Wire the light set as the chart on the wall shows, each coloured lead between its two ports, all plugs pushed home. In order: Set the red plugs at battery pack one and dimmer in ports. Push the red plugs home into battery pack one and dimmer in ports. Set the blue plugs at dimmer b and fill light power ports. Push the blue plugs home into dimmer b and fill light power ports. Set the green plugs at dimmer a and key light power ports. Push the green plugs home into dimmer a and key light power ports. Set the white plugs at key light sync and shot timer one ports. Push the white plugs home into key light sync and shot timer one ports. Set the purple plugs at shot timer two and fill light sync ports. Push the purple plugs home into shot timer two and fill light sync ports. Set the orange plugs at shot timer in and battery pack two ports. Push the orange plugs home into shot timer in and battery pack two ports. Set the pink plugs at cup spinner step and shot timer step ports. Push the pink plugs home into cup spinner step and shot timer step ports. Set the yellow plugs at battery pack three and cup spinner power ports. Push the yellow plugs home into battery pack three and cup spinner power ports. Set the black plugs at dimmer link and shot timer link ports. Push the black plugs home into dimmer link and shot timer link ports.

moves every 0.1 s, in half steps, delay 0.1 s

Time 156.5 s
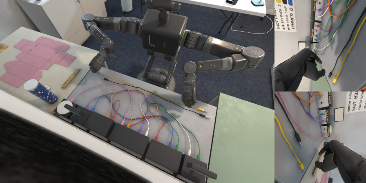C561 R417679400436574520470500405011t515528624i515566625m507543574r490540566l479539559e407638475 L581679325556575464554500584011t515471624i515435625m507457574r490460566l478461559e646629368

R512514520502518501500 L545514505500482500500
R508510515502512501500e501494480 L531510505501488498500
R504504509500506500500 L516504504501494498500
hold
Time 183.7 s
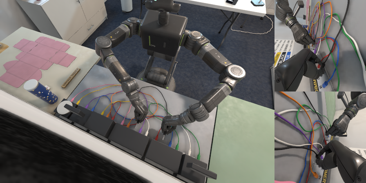C561 R495688304473576440591500458001t515535624i516560626m507544565r490542558l479541552e443633405 L534688285471576442590500456003t516466624i516442625m507456564r490457557l479459552e625645352

R493502501 L503502495t500493499m500500501r500501501l500500501
R494500499 L500500496
R496500495 L496498494501500498500
R495498493 L494496490
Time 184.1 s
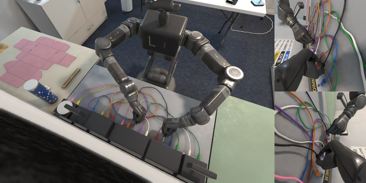C561 R493689303473576441591500458001t515535624i516560626m507544565r490542558l479541552e443634404 L534689283471576443589501455003t516466624i516442625m507456565r490458558l478459553e624646351

R496498491 L493496492
R494496490 L494498490
R496496491 L494496490
R493496492 L494496490
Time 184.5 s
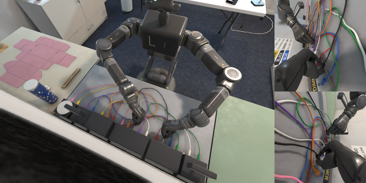C561 R492689300473576441591500458001t515535624i516560626m507544565r490542558l479541552e444636403 L533689280471577443589501455002t516466624i516442625m507456565r490458558l478459553e621647350

R495498493 L495498493e485498495
R496498495 L496498495e488496496
hold
hold
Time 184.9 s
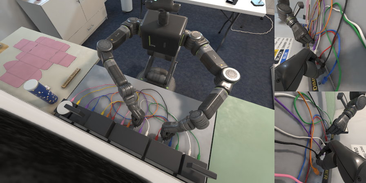C561 R491689298473576441591500458001t515535624i516560626m507544565r490542558l479541552e445637403 L532689279471577443589501455002t516466624i516442625m507456565r490458558l478459553e619646349

hold
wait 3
R501496503
hold
hold
